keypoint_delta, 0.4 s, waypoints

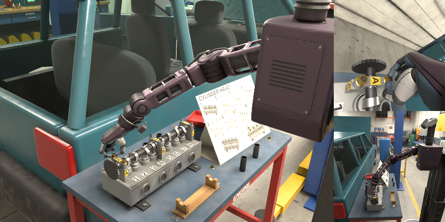R -167 591 922, 1 100 0, -97 1 -23, 2, tips 12 29 90, 16 50 91, 6 36 57, -8 34 52, -17 33 46. Base. Camera 1559, 1 41 91, 100 -2 0

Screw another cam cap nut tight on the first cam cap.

R502500501494501490503501509t506521487i505479484m500500497r500500497l500500499
